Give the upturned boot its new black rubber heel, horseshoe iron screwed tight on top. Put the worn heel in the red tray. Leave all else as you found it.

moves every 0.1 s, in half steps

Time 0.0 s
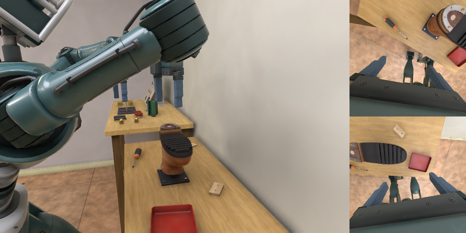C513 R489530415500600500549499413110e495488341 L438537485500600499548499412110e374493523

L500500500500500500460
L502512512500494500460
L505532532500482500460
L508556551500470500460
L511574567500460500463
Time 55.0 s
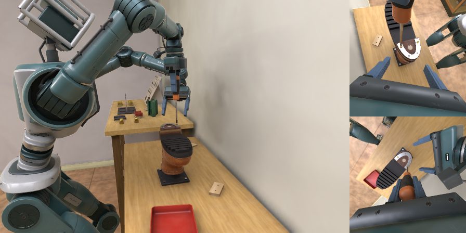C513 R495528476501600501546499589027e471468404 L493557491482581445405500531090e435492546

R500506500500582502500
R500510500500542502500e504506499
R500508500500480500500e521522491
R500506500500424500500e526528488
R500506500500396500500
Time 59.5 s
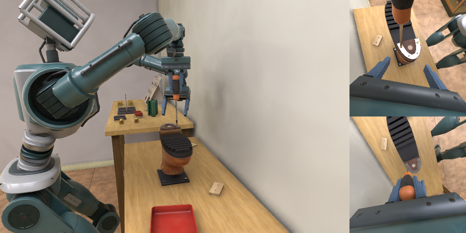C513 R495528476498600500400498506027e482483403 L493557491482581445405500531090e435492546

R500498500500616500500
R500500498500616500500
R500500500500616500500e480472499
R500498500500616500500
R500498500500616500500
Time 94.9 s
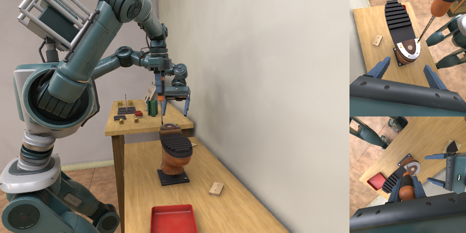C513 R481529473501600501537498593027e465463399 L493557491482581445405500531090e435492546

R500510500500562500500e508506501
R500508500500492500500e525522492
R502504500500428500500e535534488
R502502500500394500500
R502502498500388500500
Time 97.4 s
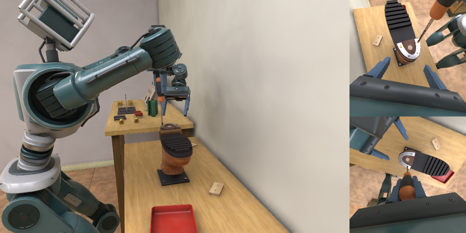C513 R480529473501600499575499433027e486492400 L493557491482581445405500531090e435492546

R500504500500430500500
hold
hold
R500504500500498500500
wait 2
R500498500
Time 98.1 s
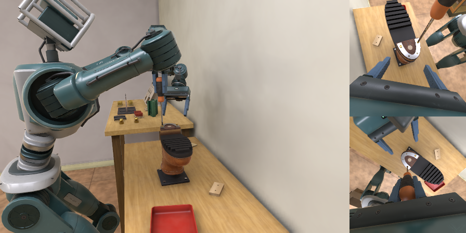C513 R480529473501600499587499450027e487493401 L493557491482581445405500531090e435492546

R500492500500506500500
R500492500500546500500e492482499
R500496500500588500500e489474496
R502498500500610500500
R502498500500616500500
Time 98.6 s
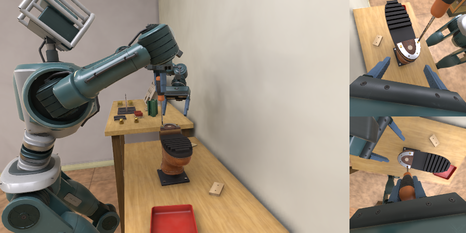C513 R481528473501600499550499414027e485489400 L493557491482581445405500531090e435491546

R502500500500616502500e485474496
R500500500500616502500
R500498500500616500500
R500498500500616500500e485474494
R500500498498616500500
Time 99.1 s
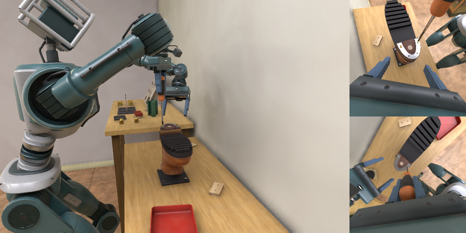C513 R481528473499600499450499413027e481483398 L493557491482581445405500531090e435492546

R500500498500616500500
R500500500500616500500e479470495
R500498500500616500500
R500498500500616500500
R500500500500616500500e477470497
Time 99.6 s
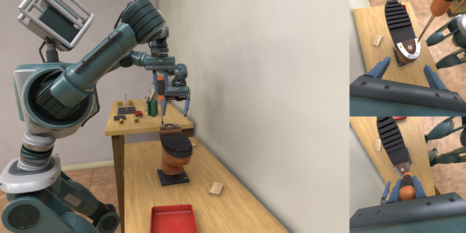C513 R481528473499600500400499499027e476476397 L493557491482581445405500531090e435492546

R500500498500616502500
R498498500500616502500
R498498500500616500500e470466505
R500500500498616500500
R500500500498616500500e463464510
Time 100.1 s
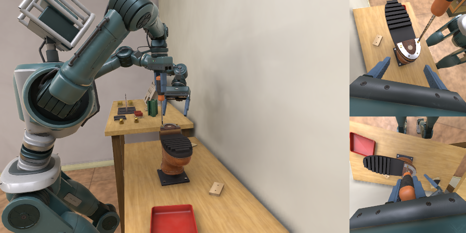C513 R481528473500600501449499586027e469467398 L493557491482581445405500531090e435492546

R500500500500616500500
R500498500500616500500e477478506
R498500500500612500500e492492503
R500508500500592502500e500500502
R500510500500560502500e499500504
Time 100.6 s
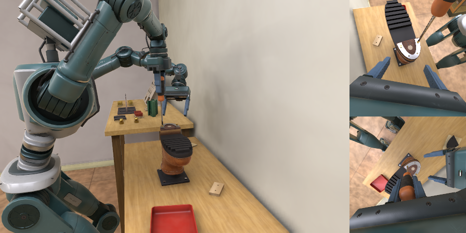C513 R481529473501600501544499590027e464463399 L493557491482581445405500531090e435492546

R500508500500492500500
R500504500500428498500
R500502500500396500500
R502502498500388500500
R502502498500386500500
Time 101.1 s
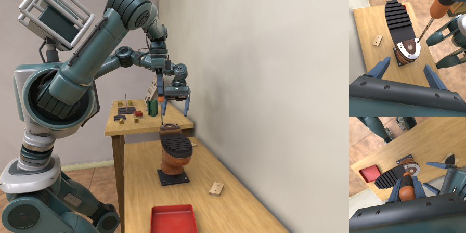C513 R481529473501600501493499600027e470468398 L493557491482581445405500531090e435492546

R502504498500386500500e527532494
R502504498500386500500
R502504498500386500500
R502504500498388500500
R502504500498388500500e521526505
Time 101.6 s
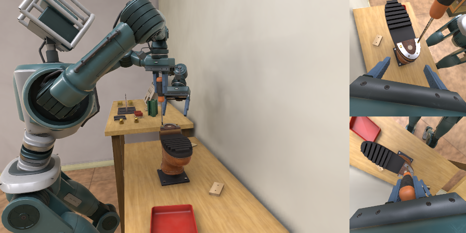C513 R481529473499600501412498547027e477477397 L493557491482581445405500531090e434492546

R500504498500386498500e513516504
R502504498500386498500
R502504500500388500500e515522506
R502504500498386500500
R502504500500386498500
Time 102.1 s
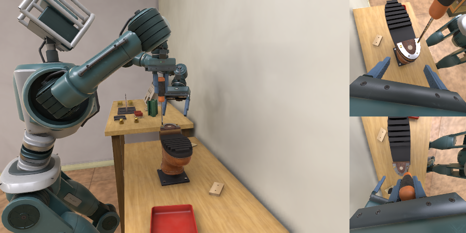C513 R481529473498600500413499451027e481482398 L493557491482581445405500531090e435492546

R502504500500386498500
R502504500500388500500e513522506
R502504500500388500500
R500504500500386498500
R500504500500386498500
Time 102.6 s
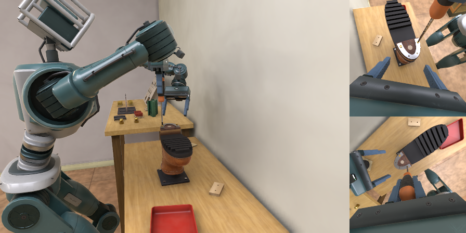C513 R481529473500600499495499400027e485488400 L493557491482581445405500531090e435492546

R502504500500388500500e511522504
R502504500500386500500
R500504500500386500500e507516503
R500504500500394498500e500502498
R500504500500432500500
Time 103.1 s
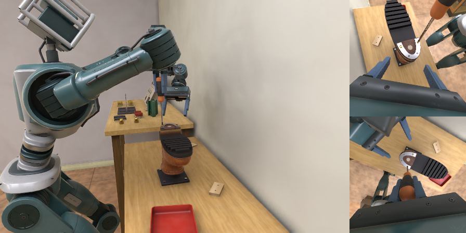C513 R480529473501600499580499440027e486492401 L493557491482581445405500531090e435492546

R500504500500472500500
hold
hold
R502504500500544500500e495488495
R502504500500592500500
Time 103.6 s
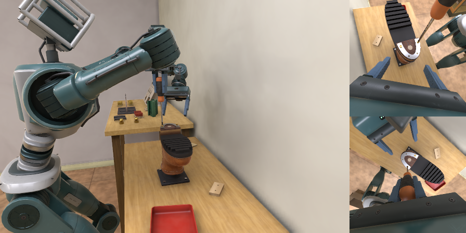C513 R480529473501600499581499441027e486491400 L493557491482581445405500531090e435492546

R502504500500614500500
R502504500500616500500e487476494
R502504500500616500500
R502504500498618500500
R502504500498618500500e485474494
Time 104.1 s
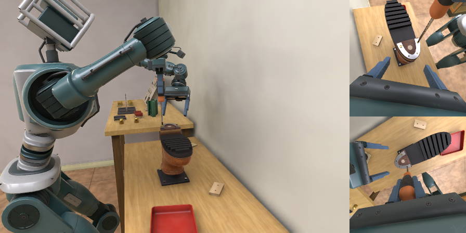C513 R481529473499600499490499400027e483485399 L493557491482581445405500531090e435492546

R502502498498608500500
R502498498500570500500
R502492498500536500500
R502490500498552500500
R500494500498588498500e482472499
